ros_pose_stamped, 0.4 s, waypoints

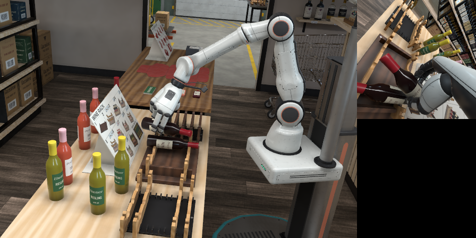R 581 -151 171, 15 -35 -92, 60 78 -20, 50, tips 23 31 177, 34 102 178, 9 102 178, -14 61 79, -31 59 72. Base. Camera 849 1362 897, -20 -89 -41, -98 19 6
pose: {position: {x: 0.5811, y: -0.1513, z: 0.1710}, orientation: {x: 0.300, y: 0.934, z: -0.149, w: 0.127}}
gripper: {position: 0.0504}
thumb: {thumb_x: 0.0232, thumb_y: 0.0306, thumb_z: 0.1766}
index: {index_x: 0.0337, index_y: 0.1024, index_z: 0.1780}
middle: {middle_x: 0.0093, middle_y: 0.1024, middle_z: 0.1775}
ring: {ring_x: -0.0143, ring_y: 0.0612, ring_z: 0.0793}
little: {little_x: -0.0312, little_y: 0.0595, little_z: 0.0721}
base: {forward: 0.0000, left: 0.0000, turn_left: 0.000}

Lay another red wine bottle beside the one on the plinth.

pose: {position: {x: 0.5658, y: -0.1015, z: 0.1315}, orientation: {x: 0.129, y: 0.956, z: -0.219, w: 0.149}}
gripper: {position: 0.0355}
thumb: {thumb_x: 0.0265, thumb_y: 0.0719, thumb_z: 0.1633}
index: {index_x: 0.0314, index_y: 0.0816, index_z: 0.1728}
middle: {middle_x: 0.0085, middle_y: 0.0835, middle_z: 0.1713}
ring: {ring_x: -0.0145, ring_y: 0.0617, ring_z: 0.0790}
little: {little_x: -0.0306, little_y: 0.0592, little_z: 0.0724}
base: {forward: 0.0001, left: -0.0001, turn_left: 0.000}
